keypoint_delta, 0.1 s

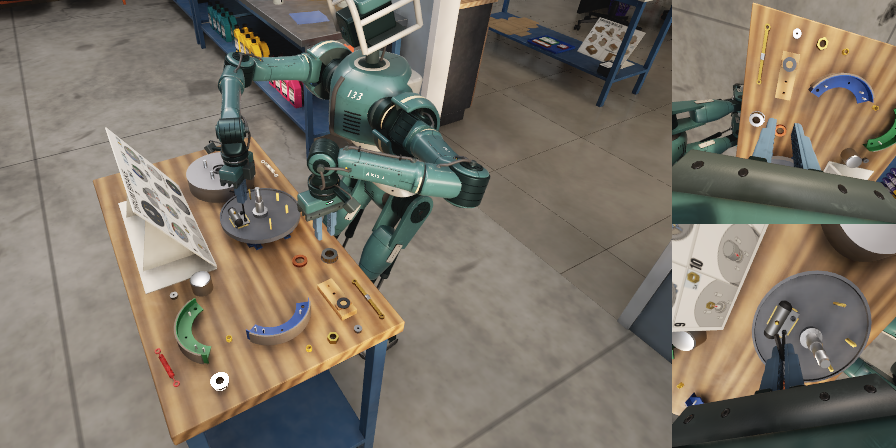R -254 804 1010, 0 100 -1, 29 1 96, 4. L -22 740 803, 0 100 1, -86 1 -50, 22. Base. Camera 947, 0 67 75, 100 -1 0

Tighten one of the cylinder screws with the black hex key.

R501500500512500505489500498 L500500500 B500500500
